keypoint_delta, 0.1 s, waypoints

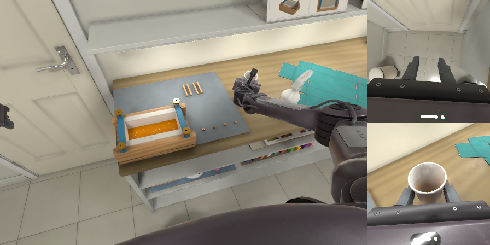R 325 595 687, 42 34 84, 90 0 -44, 53. L -502 396 277, -35 87 34, 92 26 29, 39. Base. Head -16 54. Camera 653, 0 81 59, 100 0 0

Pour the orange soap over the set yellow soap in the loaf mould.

R500515500502501497494501502 L499500500500501499500501500 B500500500 E501499
